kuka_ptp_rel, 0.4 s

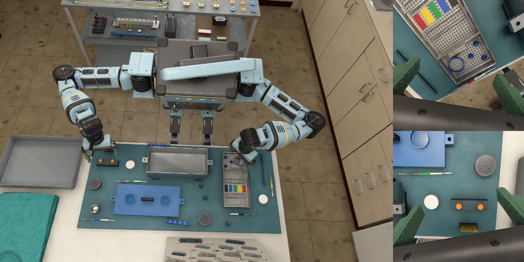R joints 117 91 -83 130 88 -83 26, 394 -406 193, 27 4 -96, 22 -97 2, 110. L joints 110 57 -79 134 93 -97 30, 364 226 169, 0 0 -100, -72 -69 1, 110. Torso joints 420. Base. Camera 878 -38 1358, -48 4 -88, -2 100 5

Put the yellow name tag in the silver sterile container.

R: PTP_REL {A1 -2.49, A2 3.77, A3 0.44, A4 2.19, A5 4.06, A6 -7.39, A7 7.48}
